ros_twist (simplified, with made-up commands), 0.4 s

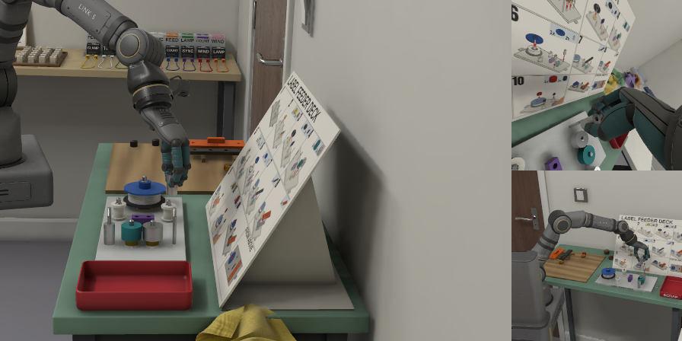R 312 -488 119, 0 0 -100, 18 -98 0, 10, tips 13 28 104, 20 50 105, 5 51 105. Base. Camera -42 -1750 541, 35 89 -29, 93 -35 5

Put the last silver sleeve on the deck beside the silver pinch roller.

twist: {linear: {x: 0.000, y: -0.016, z: -0.020}, angular: {x: 0.00, y: 0.00, z: 0.00}}
gripper: {position: 0.000}
thumb: {thumb_x: 0.000, thumb_y: 0.000, thumb_z: 0.000}
index: {index_x: 0.000, index_y: 0.000, index_z: 0.000}
middle: {middle_x: 0.000, middle_y: 0.000, middle_z: 0.000}
cmd_vel: {linear: {x: 0.000, y: 0.000}, angular: {z: 0.000}}
